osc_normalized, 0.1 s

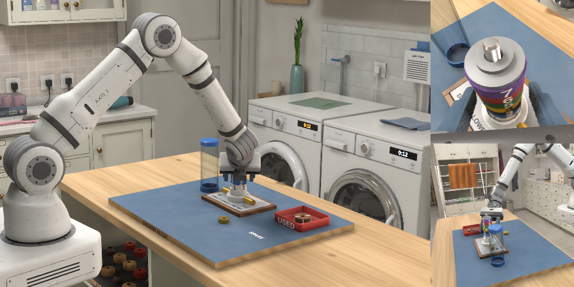R 699 -2 103, 53 55 -64, 72 -70 -1, 62. Camera -637 -1317 683, 66 70 -25, 73 -69 1

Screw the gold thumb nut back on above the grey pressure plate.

[-0.019, -0.021, 0.011, 0.000, 0.000, 0.000, -0.13]
